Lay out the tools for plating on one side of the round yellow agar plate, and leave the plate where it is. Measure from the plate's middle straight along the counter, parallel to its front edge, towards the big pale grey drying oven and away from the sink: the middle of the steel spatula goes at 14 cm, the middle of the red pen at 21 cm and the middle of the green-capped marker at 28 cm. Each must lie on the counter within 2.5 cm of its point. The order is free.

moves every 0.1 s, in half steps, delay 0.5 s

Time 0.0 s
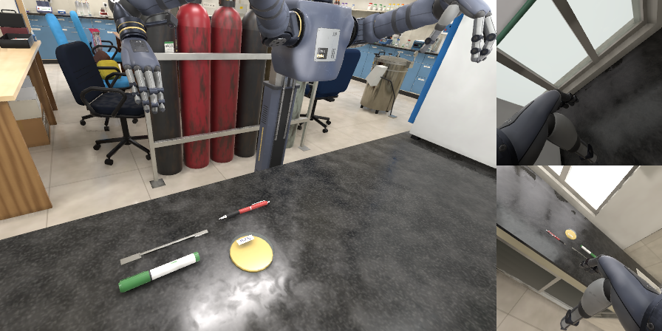C531 R445550405500600500552500415096t515488623i521606624m504606625r487607622l472604602e501477426 L623508416500600500448500585096t515512623i521394624m504394625r487393622l472396602e664479495

hold
Rm500498500
Ri498500500m500481499r500489501l500498501
Ri496500500m500456485r500458494l502476507
Ri495500500m502445462r502437467l506446496
Rm502459456r503450448l507439468
Ri498500500m502483469l505462455
Rl501489465
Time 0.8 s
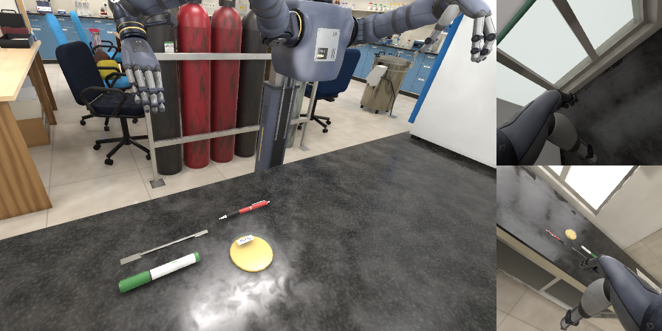C531 R445550405500600500552500415096t515488623i521606624m504605625r487606622l472604602e501477426 L623508416500600500448500585096t515512623i521394624m504394625r487393622l472396602e664479495

Rm500499494l500500486
Rm500500496r500501495l501500495
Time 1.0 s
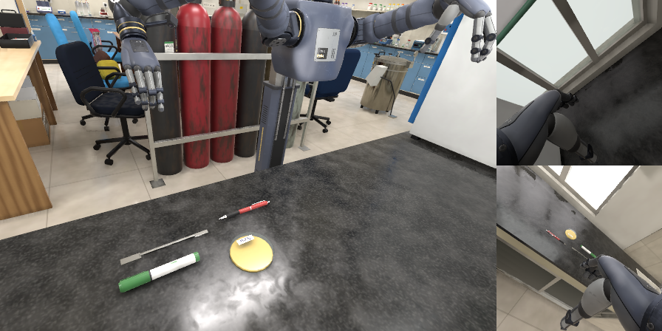C531 R445550405500600500552500415086t515488623i518605624m504572617r487576620l473589608e501477426 L623508416500600500448500585096t515512623i521394624m504394625r487393622l472396602e664479495

R500504500l501501496 L500504500
R500514500l500501497e500514500 L500514500e500514500
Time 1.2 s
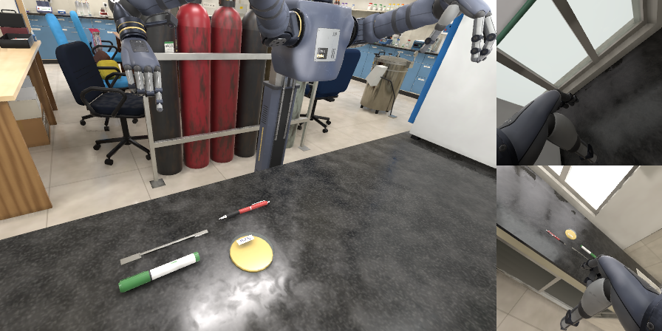C531 R445550405500600500552500415071t515488623i516604624m506544581r490540575l479538577e501477426 L623508416500600500448500585096t515512623i521394624m504394625r487393622l472396602e664479495

R500528500r500500499l500501499e500530500 L500530500e500530500
R500542500e500542500 L500544500e502542500
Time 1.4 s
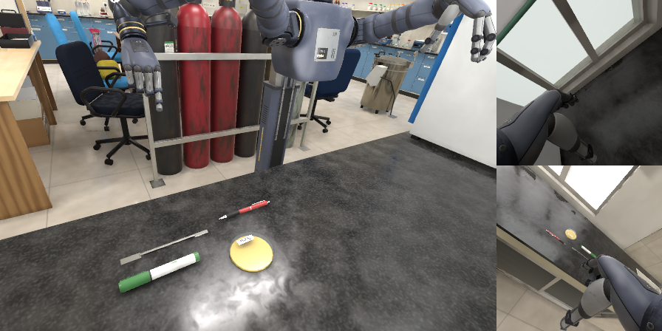C531 R445550405500600500552500415072t515488623i515605624m506544577r490540571l478538563e501477426 L623508416500600500448500585096t515512623i521394624m504394625r487393622l472396602e664479495

R500552500e498546500 L500552500e502546500
R500552500e498546500 L502550500e502548500
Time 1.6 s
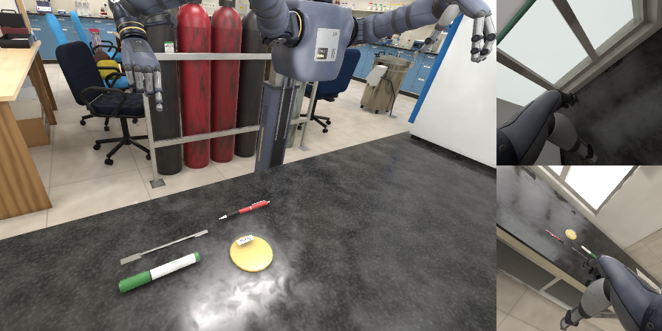C531 R445550405500600500552500415072t515488623i515605624m506544575r490540568l479538562e501477426 L623508416500600500448500585096t515512623i521394624m504394625r487393622l472396602e664479495

R500544502e500544500 L502544500e500546500
R502542502e500544500 L500542502e500544500
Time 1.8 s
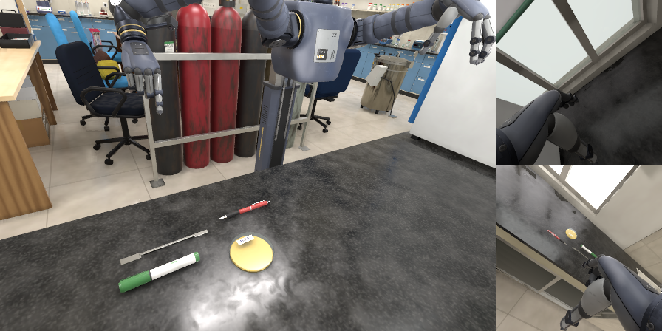C531 R445553405500600500552500415072t515488623i515605624m506544575r490541566l479539560e501480426 L623512416500600500448500585096t515512623i521394624m504394625r487393622l472396602e664482495

R502542500e502544500 L500542502e500542500
R500542500e500544500 L500542500e500542500
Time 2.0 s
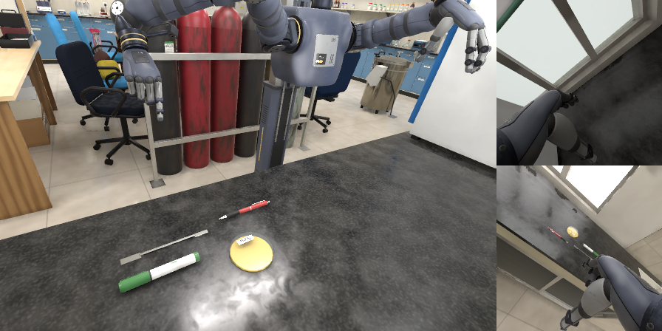C531 R445557405500600500552500415072t515488623i515605624m506544575r490541566l479539560e501482426 L623516416500600500448500585096t515512623i521394624m504394625r487393622l472396602e664484495

R500542500e500542500 L500542500e500542500
R500540500e500542500 L500540500e500542500
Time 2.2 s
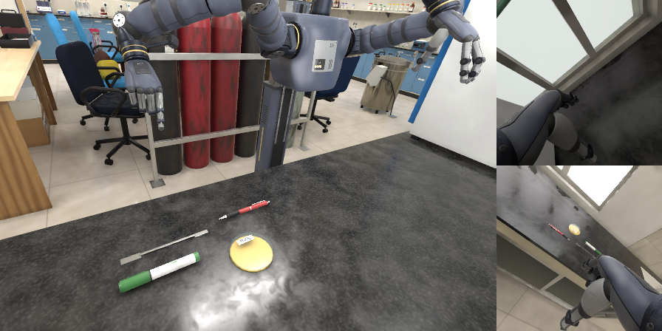C531 R445563405500600500552500415072t515488623i515605624m506544575r490541566l479539560e501487426 L623521416500600500448500585096t515512623i521394624m504394625r487393622l472396602e665490495

R500540500e500542500 L500540500e500542500
R500536500e500540500 L500536500e500540500
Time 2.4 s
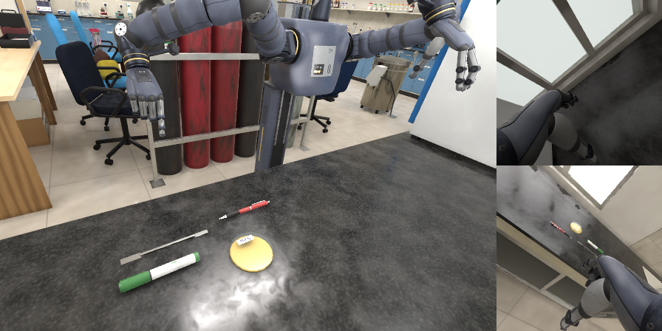C531 R445569405500600500552500415072t515488623i515605624m506544575r490541566l479539560e501494426 L623527416500600500448500585096t515512623i521394624m504394625r487393622l472396602e665497495

R500528502e502534502 L500528502e498534502
Re502520502 Le498518502
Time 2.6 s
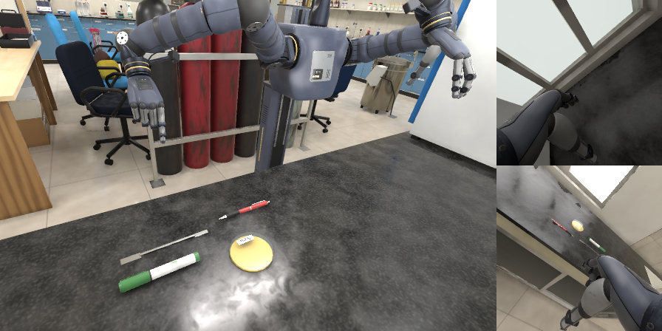C531 R445572405500600500552500415072t515488623i515605624m506544575r490541566l479539560e501497426 L623530416500600500448500585096t515512623i521394624m504394625r487393622l472396602e665499495

hold
hold
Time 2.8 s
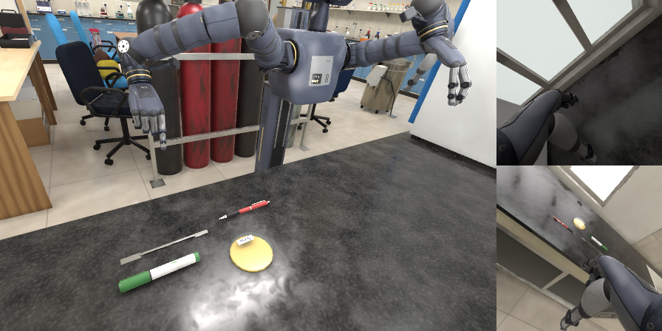C531 R445577405500600500552500415072t515488623i515605624m506544575r490541566l479539560e501501426 L623535416500600500448500585096t515512623i521394624m504394625r487393622l472396602e665503495

hold
hold
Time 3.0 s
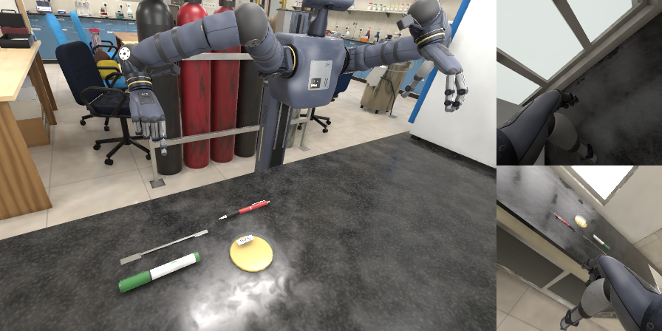C531 R445580405500600500552500415072t515488623i515605624m506544575r490541566l479539560e501506426 L623539416500600500448500585096t515512623i521394624m504394625r487393622l472396602e665508495

R504502488t500503501i500497501
R508502477t500511501i500489501
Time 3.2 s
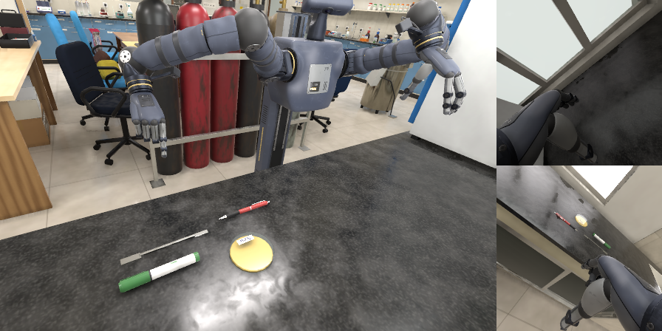C531 R445581405500600500552500415072t515488623i515605624m506544575r490541566l479539560e501508426 L623539416500600500448500585096t515512623i521394624m504394625r487393622l472396602e664510495

R515500458498498502500t500511501i500489501
R520498440t500511500i500488497
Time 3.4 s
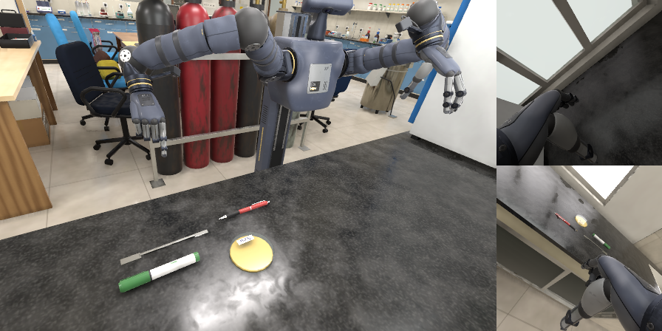C531 R445581405500600500552500415072t515488623i515605624m506544575r490541566l479539560e501508426 L623539416500600500448500585096t515512623i521394624m504394625r487393622l472396602e664510495

R527494423497498504500t500509496i500487488
R528492413495498503500t500511490i500486483
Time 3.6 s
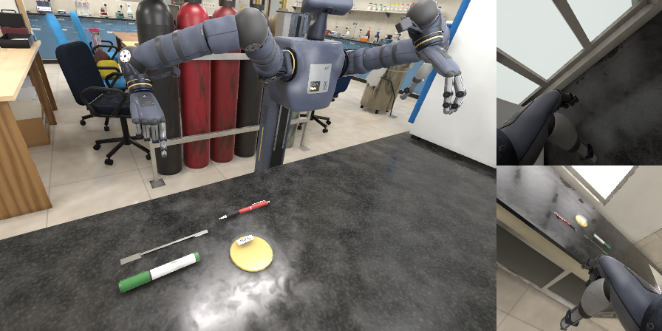C531 R445581405500600500552500415072t515488623i515605624m506544575r490541566l479539560e501508426 L623539416500600500448500585096t515512623i521394624m504394625r487393622l472396602e664510495

R531492410495498503500t501512483i501489486
R533492410495498505500t500510486i501490494
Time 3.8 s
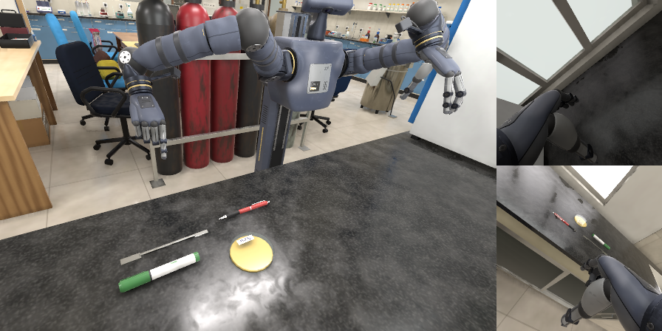C531 R446581400500600499553500415057t515497625i516595625m506544575r490541566l479539560e503508426 L623539416500600500448500585096t515512623i521394624m504394625r487393622l472396602e664510495

R533494410495498505500t500511492i501490499
R535496410495500505500t501510497i502489500
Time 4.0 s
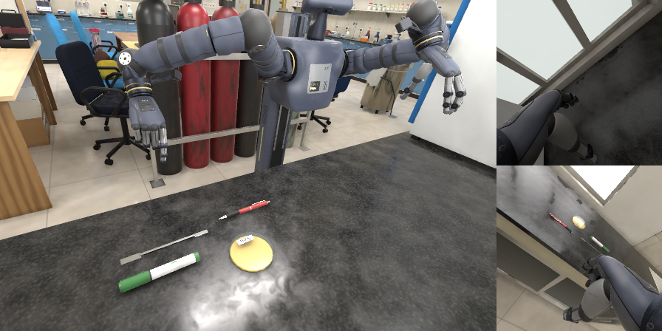C531 R448581395500600499553499415050t515501624i516590623m506544575r490541566l479539560e504508425 L623539416500600500448500585096t515512623i521394624m504394625r487393622l472396602e664510495

R532500412495500507500t502512499i501495500
R532506412495500507500i500495500
